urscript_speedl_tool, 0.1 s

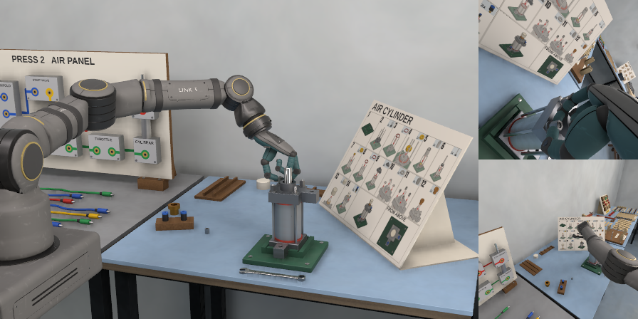R 77 464 1436, -7 98 -16, 93 0 -37, 2, tips 16 28 91, 17 48 93, 5 38 53. Base. Camera 1414, -1 27 96, 100 2 0

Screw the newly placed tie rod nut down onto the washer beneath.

speedl(in_tool([0.015, 0.006, -0.023, -0.34, -0.01, -1.92]), a=5)
rq_move(240)
set_thumb([0.003, -0.022, 0.001])
set_index([0.000, 0.021, 0.002])
set_middle([0.000, 0.000, 0.000])
set_base([0.000, 0.000, 0.00])
